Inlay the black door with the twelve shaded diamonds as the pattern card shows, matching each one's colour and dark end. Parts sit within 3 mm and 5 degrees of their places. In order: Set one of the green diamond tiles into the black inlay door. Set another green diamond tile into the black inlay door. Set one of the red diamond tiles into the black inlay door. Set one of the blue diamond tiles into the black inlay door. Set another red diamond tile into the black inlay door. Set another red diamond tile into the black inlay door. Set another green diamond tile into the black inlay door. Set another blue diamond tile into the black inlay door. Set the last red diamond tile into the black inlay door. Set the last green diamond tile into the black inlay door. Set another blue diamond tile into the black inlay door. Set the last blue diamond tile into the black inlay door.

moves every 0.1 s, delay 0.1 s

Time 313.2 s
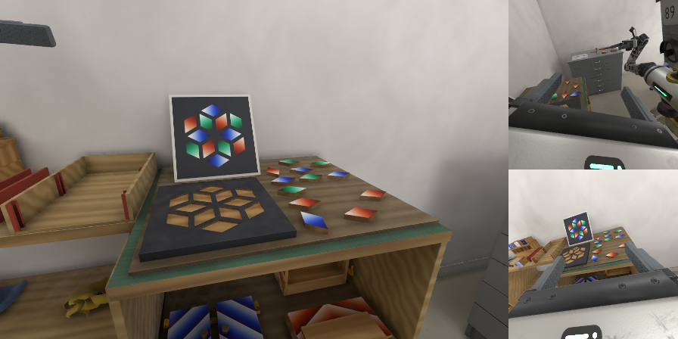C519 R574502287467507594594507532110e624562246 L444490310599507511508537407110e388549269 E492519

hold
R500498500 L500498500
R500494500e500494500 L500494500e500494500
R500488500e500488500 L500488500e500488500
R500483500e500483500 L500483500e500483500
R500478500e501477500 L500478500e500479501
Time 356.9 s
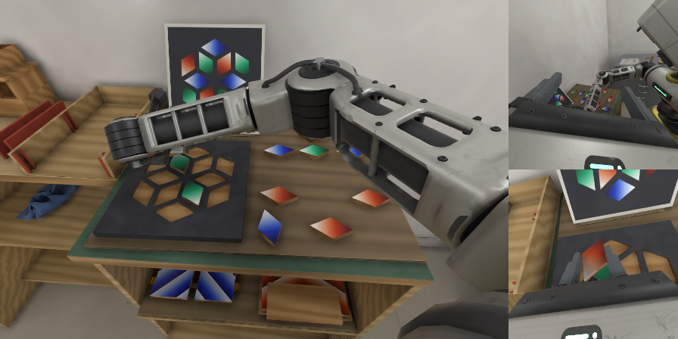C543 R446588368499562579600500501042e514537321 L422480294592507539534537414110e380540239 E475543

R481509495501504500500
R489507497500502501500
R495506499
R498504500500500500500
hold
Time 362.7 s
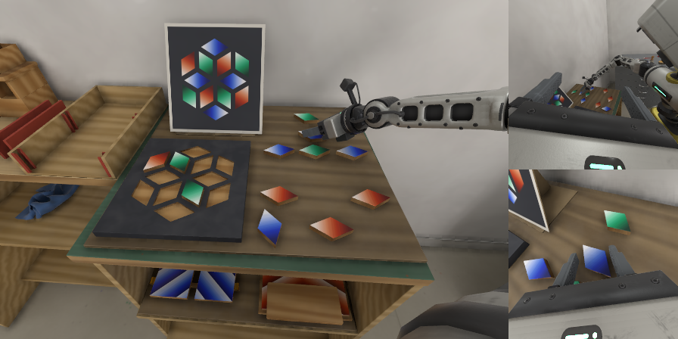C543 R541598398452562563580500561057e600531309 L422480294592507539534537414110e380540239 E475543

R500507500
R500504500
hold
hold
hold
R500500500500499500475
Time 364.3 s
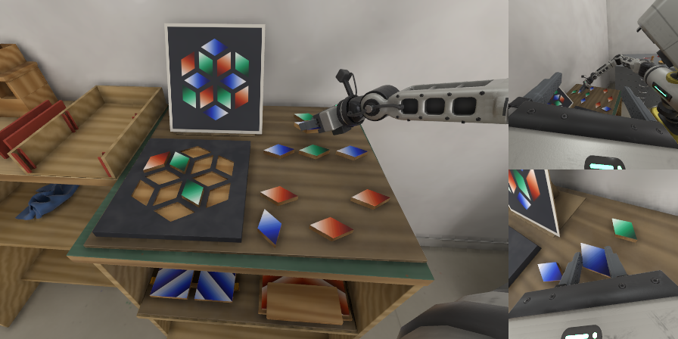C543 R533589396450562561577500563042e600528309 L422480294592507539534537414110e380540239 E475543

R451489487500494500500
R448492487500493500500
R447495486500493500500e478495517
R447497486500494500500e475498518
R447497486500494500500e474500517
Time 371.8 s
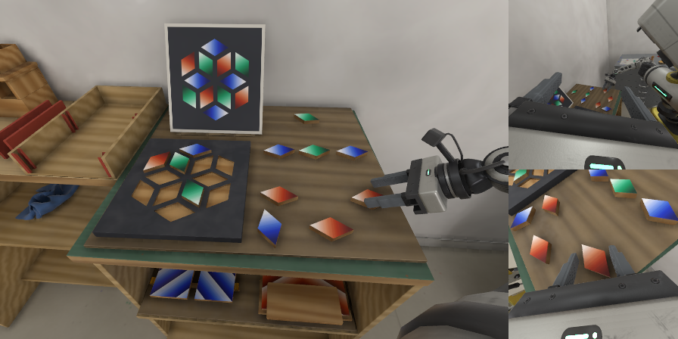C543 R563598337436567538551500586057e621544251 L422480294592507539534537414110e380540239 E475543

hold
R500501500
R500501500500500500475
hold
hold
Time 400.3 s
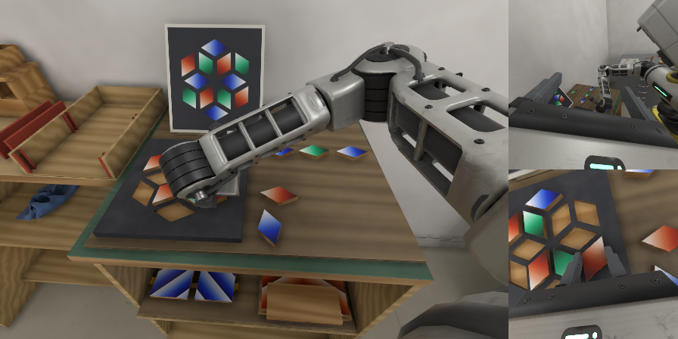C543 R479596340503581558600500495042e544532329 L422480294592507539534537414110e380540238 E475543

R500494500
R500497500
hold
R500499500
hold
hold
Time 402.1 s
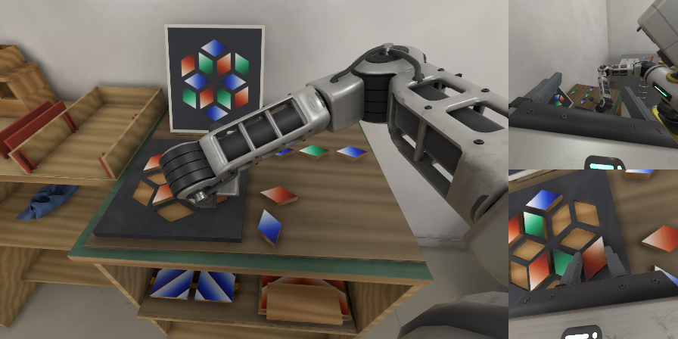C543 R479596340503581559600500495042e544533330 L422480294592507539534537414110e380540239 E475543

R500489500499499499500
R504481499500495500500e510486501
R509480497500490500500e520483501 Le499499499
R516484495500484500500
R520488494500479500500
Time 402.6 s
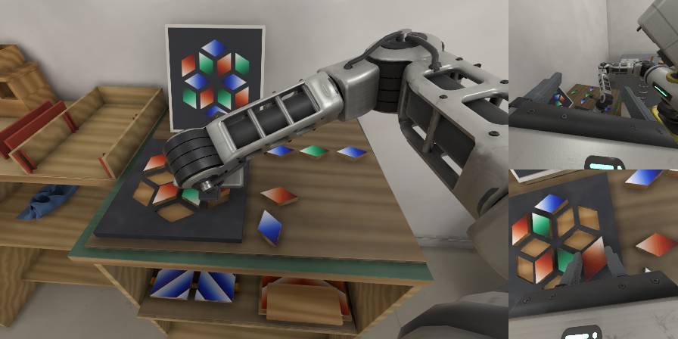C543 R482589339497581559600500506042e552526330 L422480294592507539534537414110e380539238 E475543

R523491492500475500500
R524494491500473500500
R524497492500472500500
R523499495500472500500e559498475
R522502497499471500500e555498470
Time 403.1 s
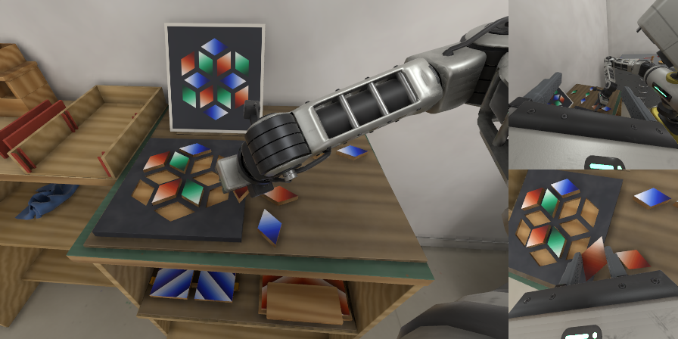C543 R495585335470581550585500552042e583524321 L422480294592507539534537414110e380539238 E475543

R523503499499471500500
R526503495500472500500
R529503490500472500500
R530502484500472500500
R529502480500472500500
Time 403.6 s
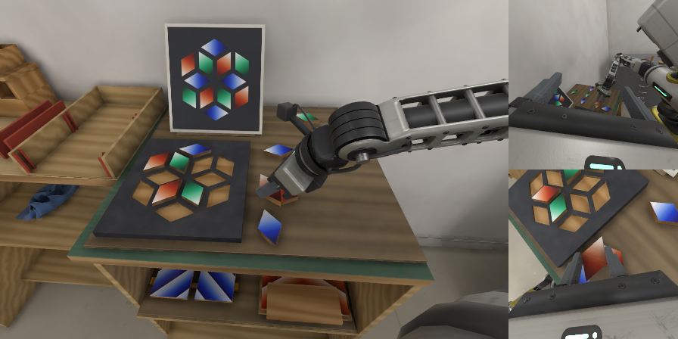C543 R509587331448581528548501588042e608528300 L422480294592507539534537414110e380539238 E475543

R529503479501472499500
R529505481501471499500
R529507483500470500500
R528508485499471500500
R526508488500474500500
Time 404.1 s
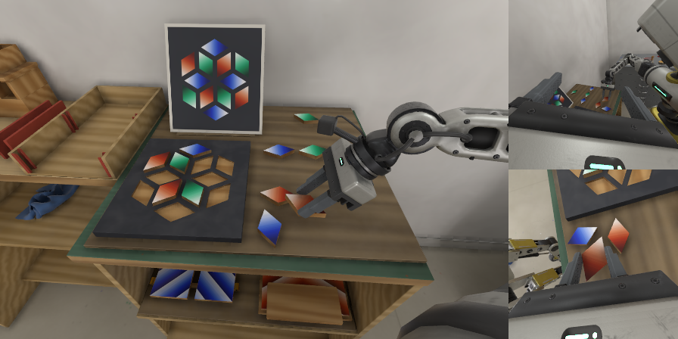C543 R525589321441581498497500600042e617532283 L422480294592507539534537414110e380539238 E475543

R524509490500477499500
R519510492500481499500
R514510494500486500500
R509509496500491500500
R505508498500495499500
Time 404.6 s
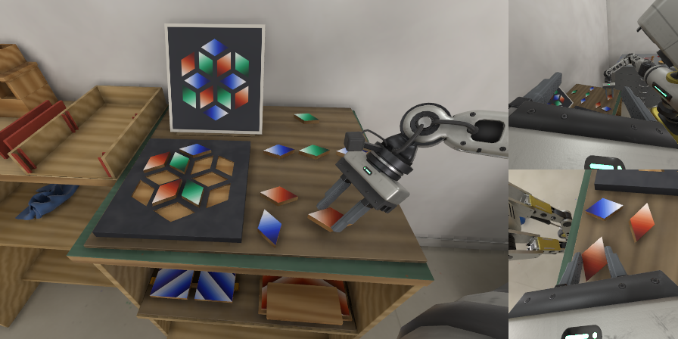C543 R535594317445581478463500593042e618533282 L422480294592507539534537414110e380539238 E475543

R502508500
R500508500
R500507500
R500507500
R500506500
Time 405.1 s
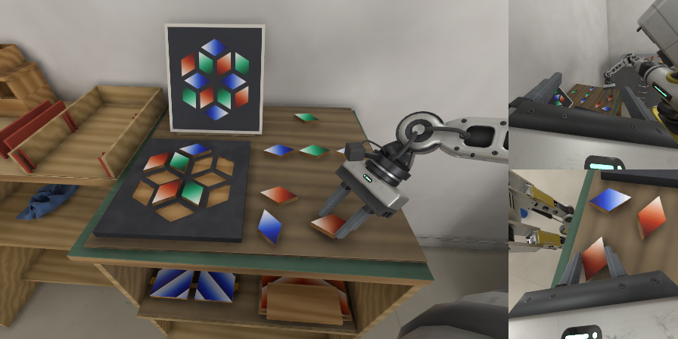C543 R536598316446581477461500592042e617532284 L422480294592507539534537414110e380539238 E475543

R500505500
R500503500
R500502500
hold
hold
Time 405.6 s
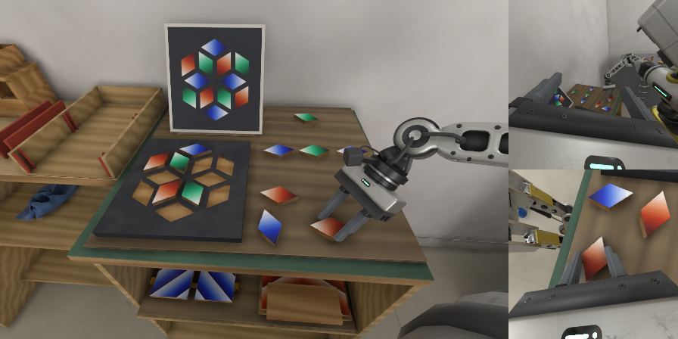C543 R536600316446581477461500592042e617532284 L422480294592507539534537414110e380539238 E475543

R500500500500500500510
R500500500500500500504
hold
R500495500
R500488500
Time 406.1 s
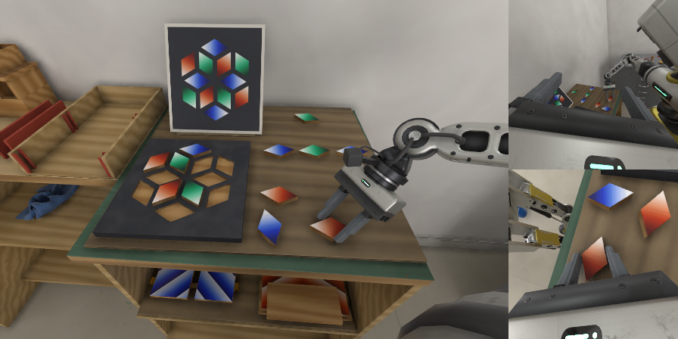C543 R536600316446581477461500592046e617532284 L422480294592507539534537414110e380539238 E475543

R501482500e502504492
R501479501501500499511
R504480502502500495500
R507484503503500491500
R506497503503500492500
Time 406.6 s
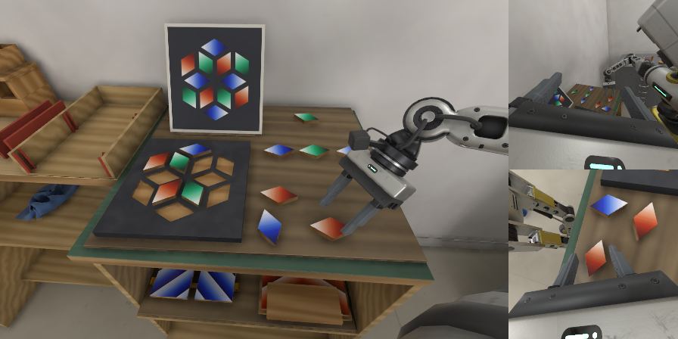C543 R537590317450584479461500592057e618533282 L422480294592507539534537414110e380539238 E475543

R504511502503500494500
R502514500
R501509500
R500505500
hold
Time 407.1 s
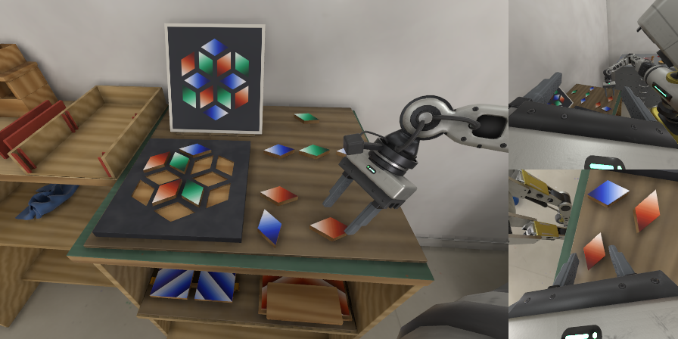C543 R539594317457588482461500592057e618533283 L422480294592507539534537414110e380539238 E475543

R500500500
hold
R500500500
R497503499
R494507497
R494509497
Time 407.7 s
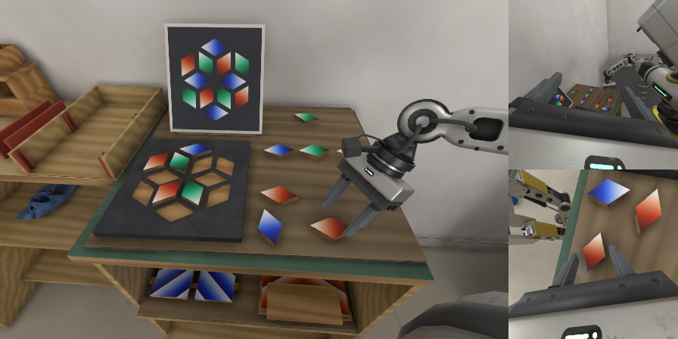C543 R537595317457588482461500592057e617532284 L422480294592507539534537414110e380539238 E475543

R495509498
R498509499
R499509500
R500507500
R500504500
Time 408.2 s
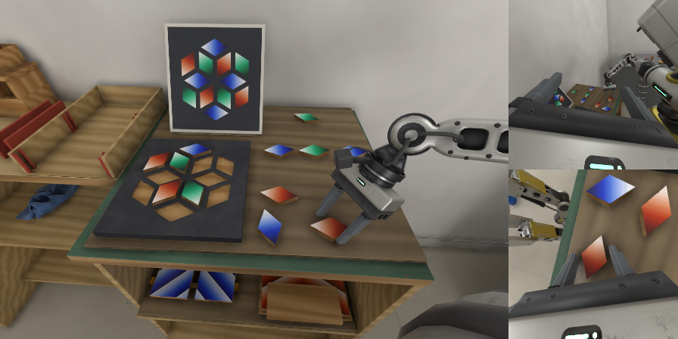C543 R536600316457588482461500592057e616532286 L422480294592507539534537414110e380539238 E475543

hold
R500501500500500500475
hold
hold
hold
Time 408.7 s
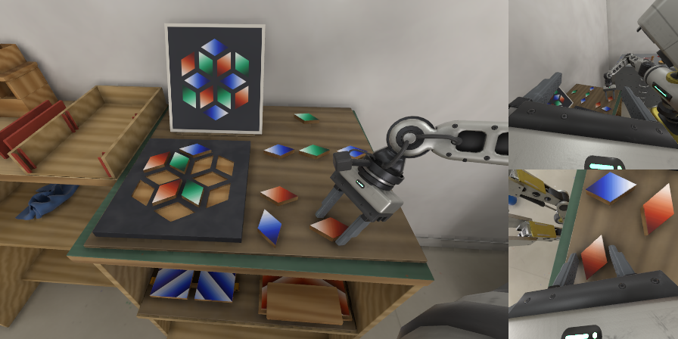C543 R536601316457588482461500592052e616532286 L422480294592507539534537414110e380539238 E475543

hold
hold
R500499500
R500493500
R500485500
R496480501500504500500
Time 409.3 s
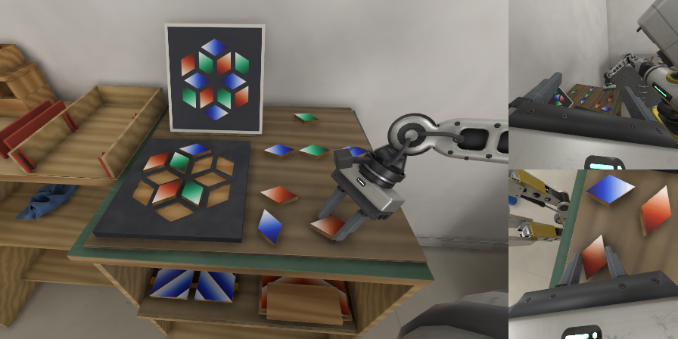C543 R536597316457588482461500592042e617532285 L422480294592507539534537414110e380539238 E475543

R490479504500509500500
R483482507500515500500
R477485509500521500500
R473489511500525500500
R471491512500527500500
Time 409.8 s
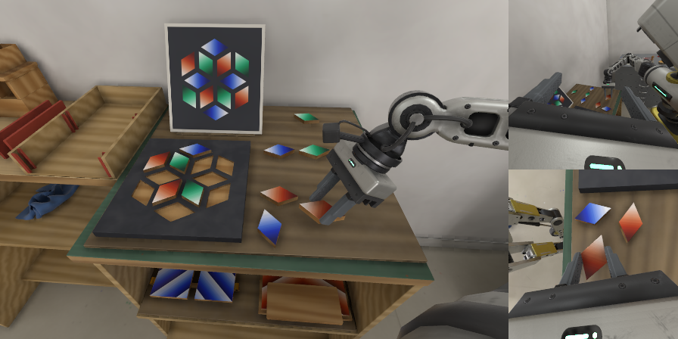C543 R526588320454589496491500600042e615531289 L422480294592507539534537414110e380539238 E475543

R471493512500528501500
R471495513500529501500e483490526
R471497514500529500500e477486532
R471497515500529500500
R473498513500529500500
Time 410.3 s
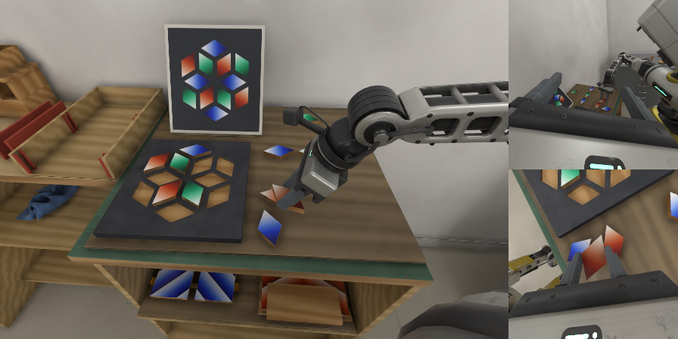C543 R511586328458589520543500590042e604525305 L422480294592507539534537414110e380540238 E475543

R474499509500529501500
R474500509500529501500
R473500511500529500500e451491532
R474502511500529500500e448492528
R474503510500529500500e446495523
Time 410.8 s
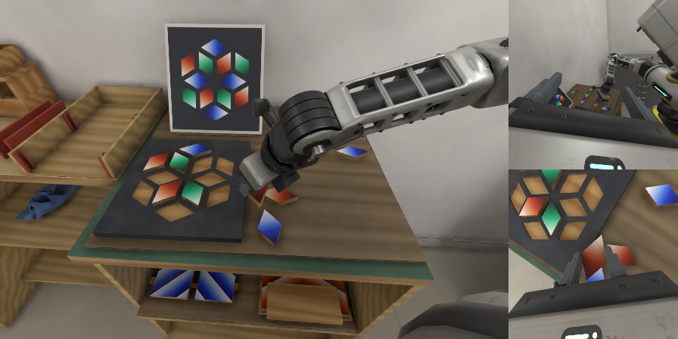C543 R496586333474588539583500556042e580520322 L422480294592507539534537414110e380539238 E475543

R474504510500529501500
R475504510500528501500
R477506509500526500500
R480507507500523500500
R484507505500518500500
